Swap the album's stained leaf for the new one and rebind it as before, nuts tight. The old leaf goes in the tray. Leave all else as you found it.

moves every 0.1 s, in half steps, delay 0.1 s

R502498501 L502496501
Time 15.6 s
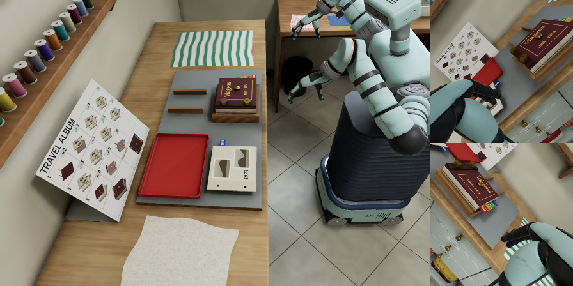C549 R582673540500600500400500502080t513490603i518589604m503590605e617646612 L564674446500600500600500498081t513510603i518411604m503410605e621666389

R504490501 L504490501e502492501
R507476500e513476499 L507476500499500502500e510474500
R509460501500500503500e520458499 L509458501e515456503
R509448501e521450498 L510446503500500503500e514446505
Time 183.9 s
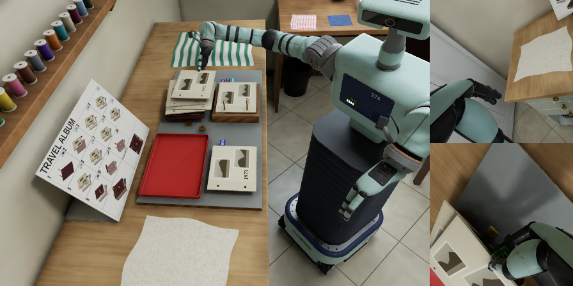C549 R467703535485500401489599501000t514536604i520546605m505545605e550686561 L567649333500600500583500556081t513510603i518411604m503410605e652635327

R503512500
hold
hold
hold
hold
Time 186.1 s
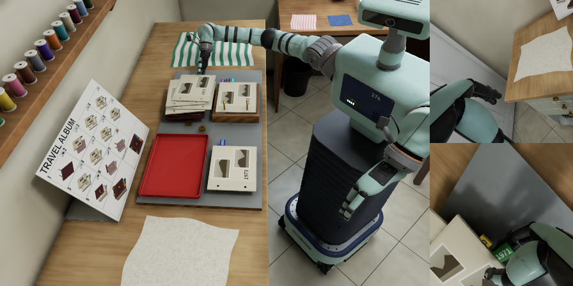C549 R467706535485509402496599510017t513525604i520556605m505554605e549684561 L567649333500600500583500556081t513510603i518411604m503410605e652635327

R503498500506500495500
R503496500506500495500
R503496500505500496500
R504496505505500496500
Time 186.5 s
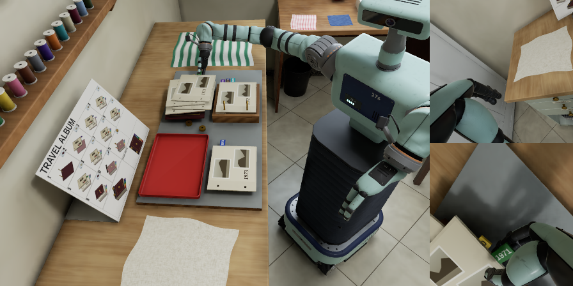C549 R467706535485515402500599515017t513525604i520554605m505554605e548682561 L567649333500600500583500556081t513510603i518411604m503410605e652635327

R506496516505500496500
R509498536
R515498552
R526498553
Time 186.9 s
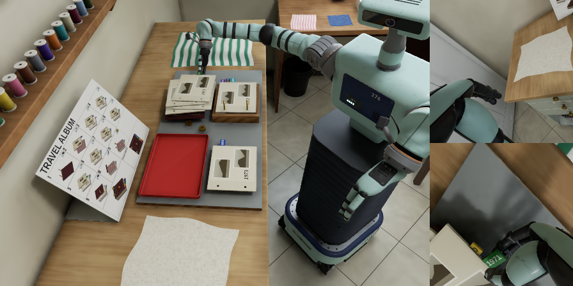C549 R468707541485517403502598517017t513525604i520554605m505554605e548679561 L567649333500600500583500556081t513510603i518411604m503410605e652635327

R542498542500498500500e526500516
R566500510498496499500
R588502479498496499500
R599500467497494500500
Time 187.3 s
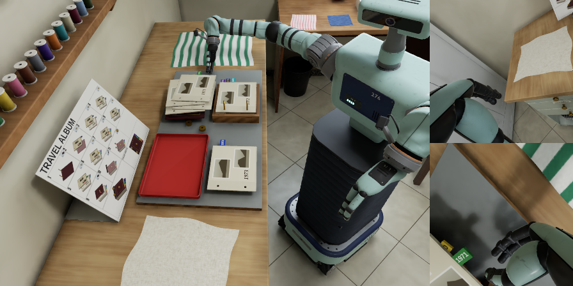C549 R482708546487517402502599517017t513525604i520554605m505554605e561681568 L567649333500600500583500556081t513510603i518411604m503410605e652635327

R599496465497494500500
R591498462e582536512
R580500456498496499500
R558498460
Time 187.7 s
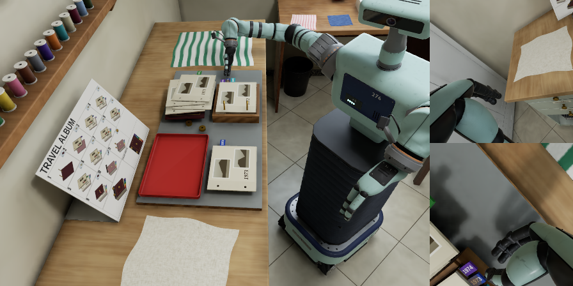C549 R502708537489517402501599517017t513525604i520554605m505554605e580688571 L567649333500600500583500556081t513510603i518411604m503410605e652635327

R536496469
R519498484
R506498495
hold
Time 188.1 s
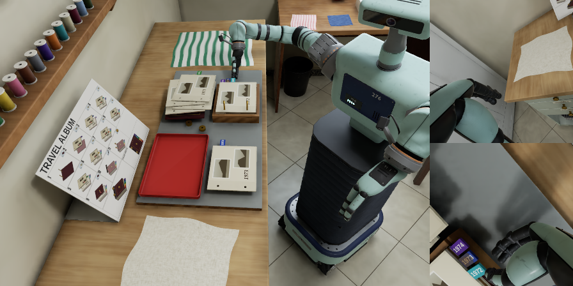C549 R506708533490516402502599516017t513525604i520554605m505554605e585690571 L567649333500600500583500556081t513510603i518411604m503410605e652635327

hold
R501498491499498502500t499501500i500498500m500499500
R501498481t500507499i499496499m500497499
R500498476t500501500i500498500m500499500
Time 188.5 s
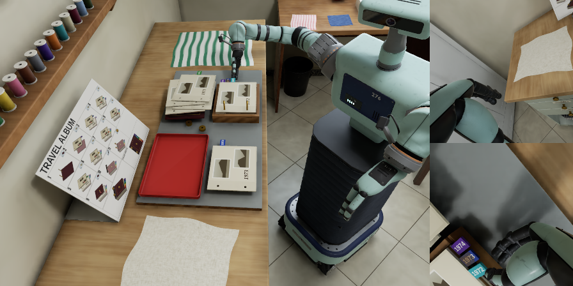C549 R506708532491516402501599516015t513525604i520553605m505554605e584690571 L567649333500600500583500556081t513510603i518411604m503410605e652635327

R500496473t501508498i499495499m500496499
R500492468t500498501i500501501m500500501
R500486468503500500500i500502500
R502474477508500499500
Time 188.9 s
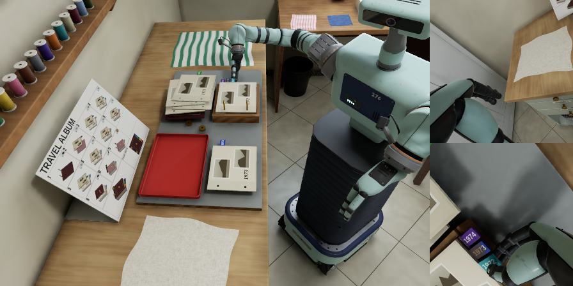C549 R506707524491517402501599517011t513528604i520552606m505552605e583692570 L567649333500600500583500556081t513510603i518411604m503410605e652635327

R502466484511500498500i500501500m500501500
R507472480507500500500
R511486474
R518494478
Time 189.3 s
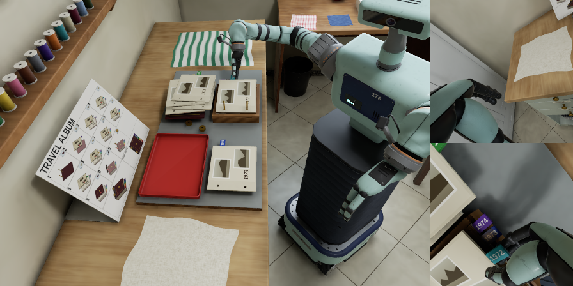C549 R506703520491522403502598522013t513527605i520553606m506553605e581690571 L567649333500600500583500556081t513510603i518411604m503410605e652635327

R524496490500500500500
hold
R507496500
hold
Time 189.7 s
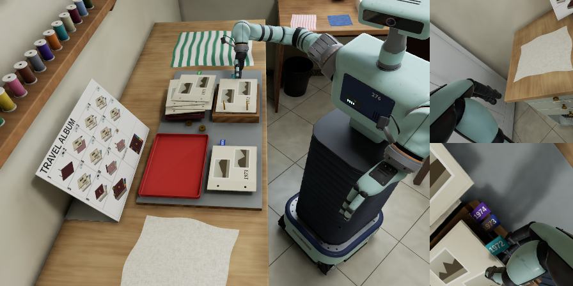C549 R509702518490522403502597522014t513527605i520553606m506553605e583691571 L567649333500600500583500556081t513510603i518411604m503410605e652635327

hold
Rt500504500i500496500m500497500
Rt500506500i500494500m500495500
Ri500494500m500495500
Rt500506500i500493500m500494500
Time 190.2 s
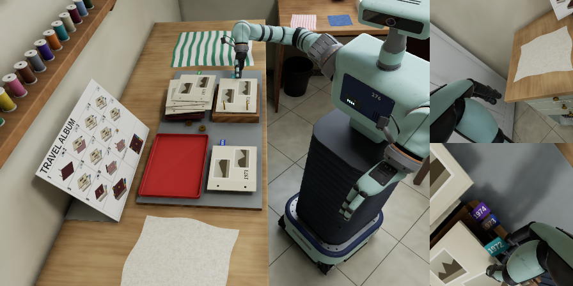C549 R509703518491522403502598522005t513531605i520549606m506549606e583691571 L567649333500600500583500556081t513510603i518411604m503410605e652635327

Rt500505500i500493500m500494500
Ri500498499m500494500
Rt502522490i497488494m499490494
Rt506540472i494479488m498482487
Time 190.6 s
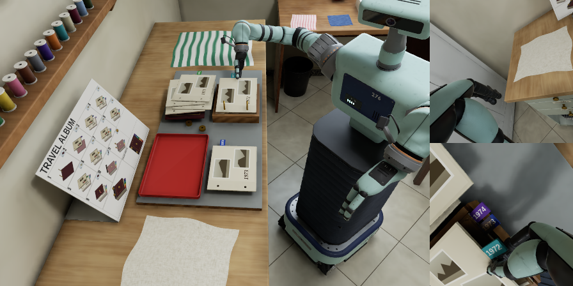C549 R509703519491522403502598522000t513533605i520545606m506545606e583691571 L567649333500600500583500556081t513510603i518411604m503410605e652635327

Rt510549454i492472481m497476480
R503498500497500500500t510547457e496512495
R502498501492500501500i491471481m497474480
R502498501487500501500
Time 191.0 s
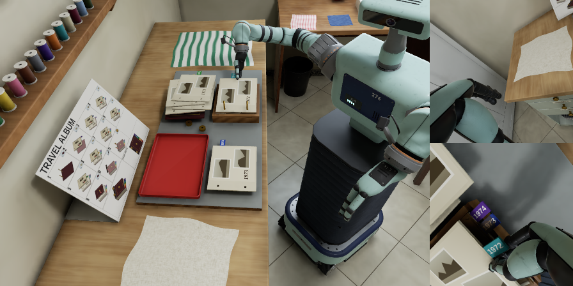C549 R509703518491519402501598519000t513536604i520545606m505545605e583693570 L567649333500600500583500556081t513510603i518411604m503410605e652635327

R503498502484500501500
R503498502482500502500
R502498501479500502500
R502498501480500503500
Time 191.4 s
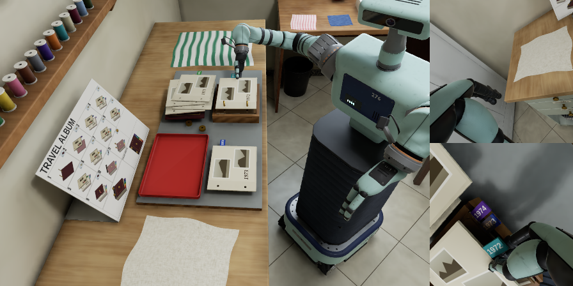C549 R509703519491508401501600508000t514536604i521545606m506545605e585696569 L567649333500600500583500556081t513510603i518411604m503410605e652635327

R503498502483500503500
R504498501487500501500
R503498500492500501500
R502496501494500501500
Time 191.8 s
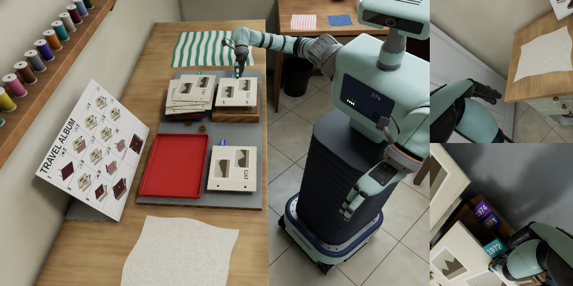C549 R509703519490497401500600497000t514536604i521545606m506545605e586701566 L567649333500600500583500556081t513510603i518411604m503410605e652635327

hold
hold
R502496501507500500500
R500492500512500501500
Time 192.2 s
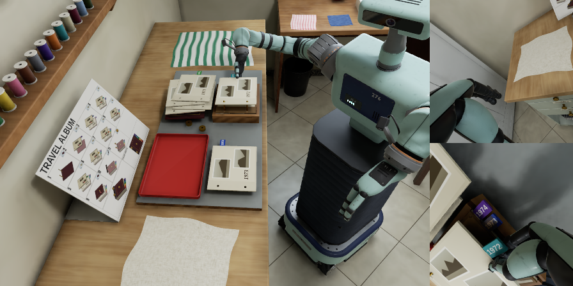C549 R509702519490498400499600498000t514536604i521545606m506545605e586700567 L567649333500600500583500556081t513510603i518411604m503410605e652635327

R500476500509500501500
R502462501506500499500
R502458501503500500500
R503460500
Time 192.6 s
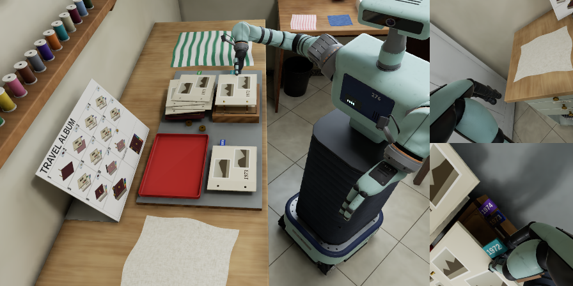C549 R509697519490503401500600503000t514535604i521545606m506545605e584697568 L567649333500600500583500556081t513510603i518411604m503410605e652635327

R503474500
hold
hold
hold
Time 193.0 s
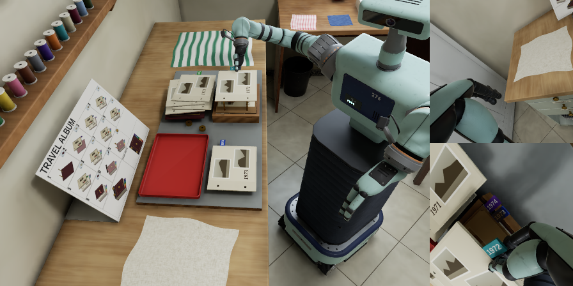C549 R509693519490503401499600503000t514535604i521545606m506545605e583695569 L567649333500600500583500556081t513510603i518411604m503410605e652635327

hold
R487496508
R467494518499502502500
R448494529499506502500
R429494538497508500500e446482496
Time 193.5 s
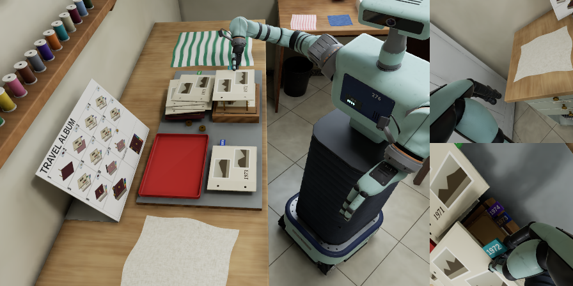C549 R504693522489502401499600503000t514535604i521545606m506545605e578692569 L567649333500600500583500556081t513510603i518411604m503410605e652635327

R418494543499508502500i491471481m497475482e434478493
R414494545499510502500
R414494545499510502500
R416496543500510500500
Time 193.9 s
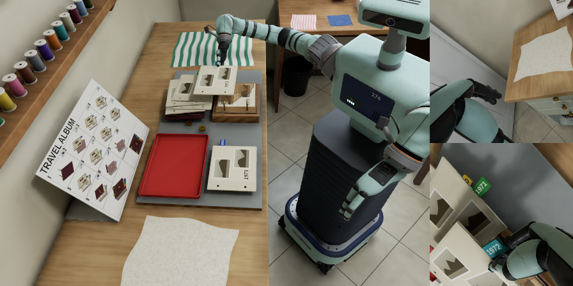C549 R487693530485501401499600501000t514535604i521545606m505545605e567688568 L567649333500600500583500556081t513510603i518411604m503410605e652635327

R415508540500512500500
R417522537499512502500
R429534531499510502500
R445542525500508500500
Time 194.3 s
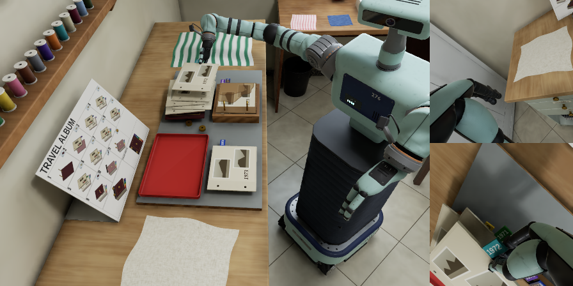C549 R468695540478500402499600500000t514535604i520545606m505545605e550680562 L567649333500600500583500556081t513510603i518411604m503410605e652635327

R471538514500506500500
R492528504
R503514500
hold
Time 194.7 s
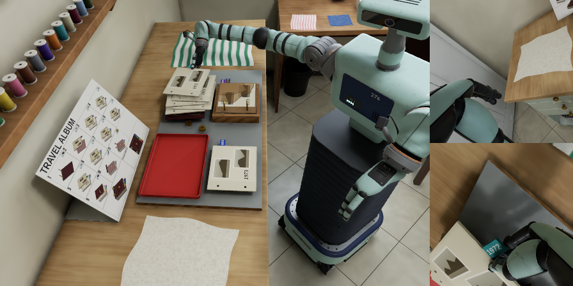C549 R460704543475499403499600499000t514535604i520545606m505545605e540680556 L567649333500600500583500556081t513510603i518411604m503410605e652635327

R503496500
hold
hold
Rt505539472i493477487m498481487
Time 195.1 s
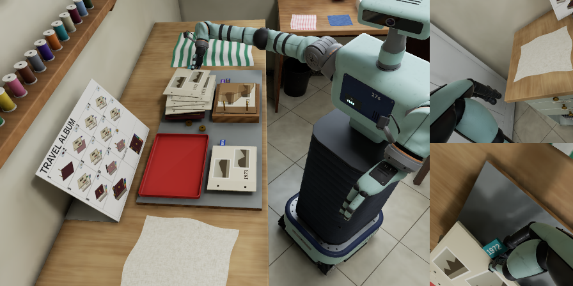C549 R460705543474500403499600500000t514535604i520545606m505545605e540680556 L567649333500600500583500556081t513510603i518411604m503410605e652635327

R504496498503500500500t501516494i498491497m499493497
Rt500499500i500501500m500501500
Rt501499500
R503496500503500500500t501499499i499502499m500502499
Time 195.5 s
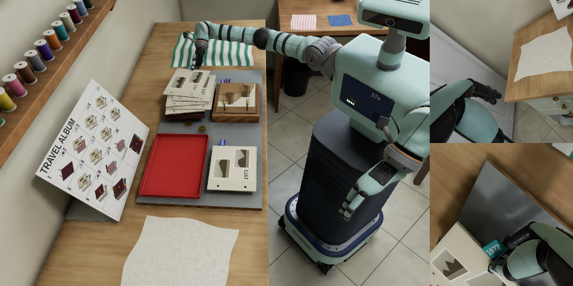C549 R460705543474501403499600501001t513533605i521546606m505546605e541680556 L567649333500600500583500556081t513510603i518411604m503410605e652635327

R503498500506500499500t500499499i499502499m500502499
R503498500508500499500t500495500i500506500m500505500
R503496500508500499500t500492500i500509500m500509500
R504496498507500497500i500506500m500507501
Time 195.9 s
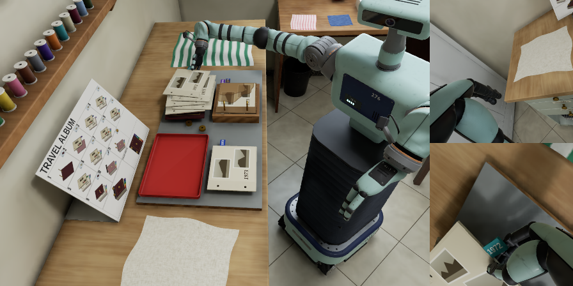C549 R459706543475506403501600506008t514530604i520551606m505550605e541679556 L567649333500600500583500556081t513510603i518411604m503410605e652635327

R504496498507500497500t499496500i500502500m500504500
R504496501507500497500t499499500m500499500
R504496501508500499500
R503498500508500499500
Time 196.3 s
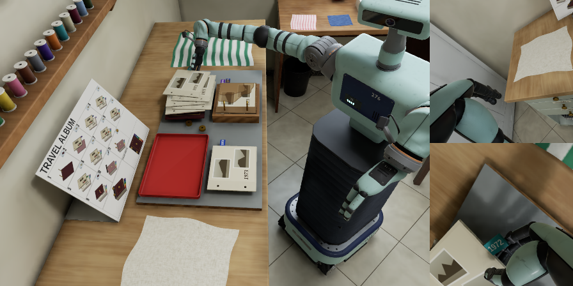C549 R460706543475511404502599510018t513524604i520555606m505555605e541678557 L567649333500600500583500556081t513510603i518411604m503410605e652635327

R502496501507500497500
R506496512506498499500
R510496527
R515498545503500500500
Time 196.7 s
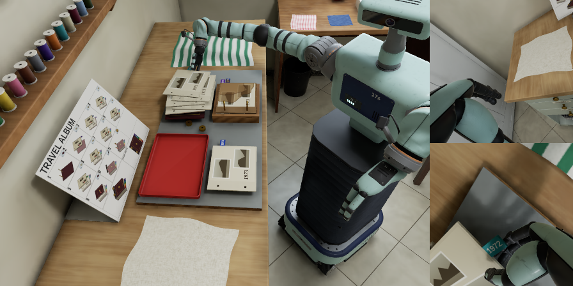C549 R460706545476516404504599516017t513525604i520554606m505554605e541675557 L567649333500600500583500556081t513510603i518411604m503410605e652635327

R522498552
R541500536500496500500
R561502511500492500500e562514541
R579502482501490498500
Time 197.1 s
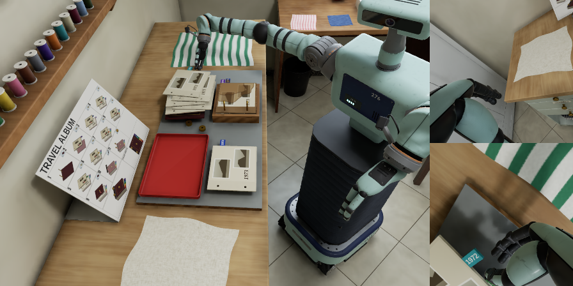C549 R466707554477517404504599517017t513525604i520554606m505554605e546675561 L567649333500600500583500556081t513510603i518411604m503410605e652635327

R589502460501488498500
R592502450500486500500
R590500449500486500500
R585500445500488500500e578528518
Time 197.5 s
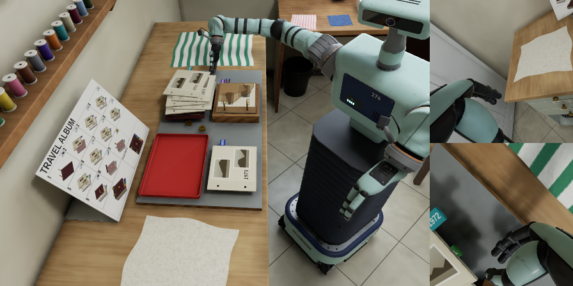C549 R483708547484519403503598518017t513525604i520554606m505554605e563679569 L567649333500600500583500556081t513510603i518411604m503410605e652635327

R575502446500492500500e565534509
R556500456498494499500
R536498469
R517498483
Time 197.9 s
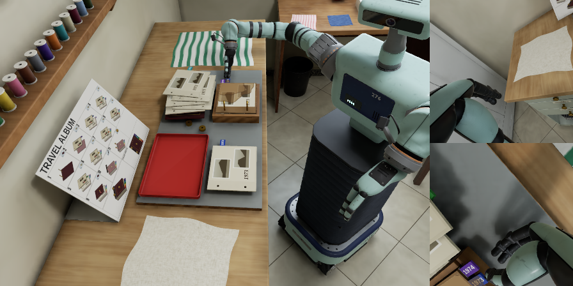C549 R500709535490519402502598519017t513525604i520554606m505554605e579685572 L567649333500600500583500556081t513510603i518411604m503410605e652635327

hold
R503496500
R503496500
R502496497t500501500i500498499m500499500
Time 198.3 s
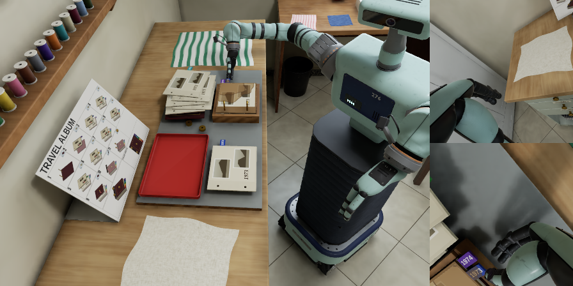C549 R501709534491519402502598519017t513525604i520554606m505554605e579685572 L567649333500600500583500556081t513510603i518411604m503410605e652635327

R503498490t501506499i499495499m500498499
R501498481t500501500i500499500m500499500
R501498474t500507498i499497499m500497499
R500496468t499498501i500501501m500500501
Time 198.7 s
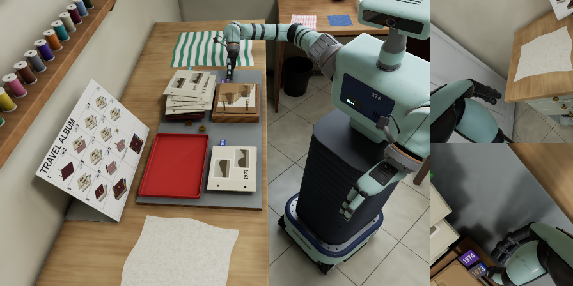C549 R501709532491519402502598519011t513528604i520551605m505552604e579686572 L567649333500600500583500556081t513510603i518411604m503410605e652635327

R500490466502500501500
R500482468
R501472474503500500500t500499500i500501500
R505466479506500499500i500500499
